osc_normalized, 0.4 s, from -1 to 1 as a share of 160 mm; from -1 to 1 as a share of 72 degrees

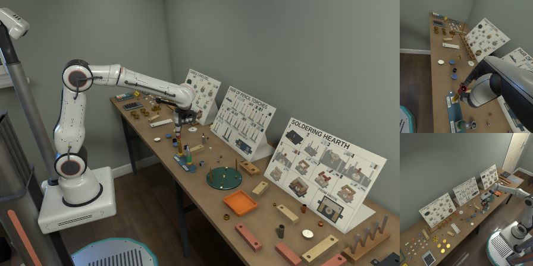R 551 160 168, -19 10 -98, 43 90 1, 9, tips 22 45 176, 22 87 178, 10 64 89, -15 61 79, -31 60 73. Base. Camera 299 -1078 827, 25 84 -48, 95 -31 -7

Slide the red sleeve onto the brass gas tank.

[0.007, 0.001, -0.168, 0.000, 0.000, 0.000, 1.00, 0.000, 0.000, 0.000, 0.000, 0.000, 0.000, 0.000, 0.000, 0.000, 0.000, 0.000, 0.000, 0.000, 0.000, 0.000, 0.000, 0.000, 0.000]
